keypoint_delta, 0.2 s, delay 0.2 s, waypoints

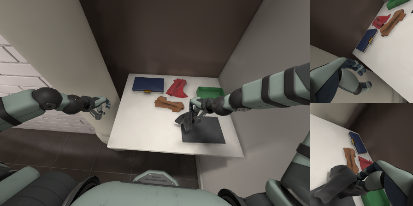R 191 517 318, 0 100 0, -34 0 94, 0, tips 10 31 105, 20 40 105, 6 43 106, -8 36 47. L -255 518 327, 0 100 0, -27 0 -96, 26, tips 13 -20 104, 20 -58 105, 5 -59 105, -8 -33 56. Base. Head 5 54. Camera 670, 0 81 58, 100 0 0

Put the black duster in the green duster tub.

R529500504501501500505501501t507535481i495486493m498485491r500499501 L500500501499500492501501501t500501500i500500500m500500500r500500500 B500500500 E498500
